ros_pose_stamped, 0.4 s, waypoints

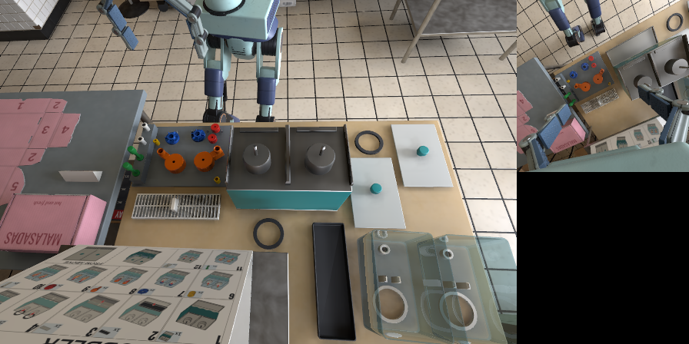R 505 79 457, 0 1 -100, 0 100 1, 138. Base. Camera 854 376 780, -38 -17 -91, -25 97 -7
pose: {position: {x: 0.5049, y: 0.0786, z: 0.4571}, orientation: {x: -0.001, y: -1.000, z: -0.004, w: 0.002}}
gripper: {position: 0.1380}
base: {forward: 0.0000, left: 0.0000, turn_left: 0.000}

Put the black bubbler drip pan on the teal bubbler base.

pose: {position: {x: 0.5056, y: 0.0803, z: 0.4565}, orientation: {x: -0.001, y: -1.000, z: -0.003, w: 0.002}}
base: {forward: 0.0352, left: 0.0481, turn_left: 0.109}
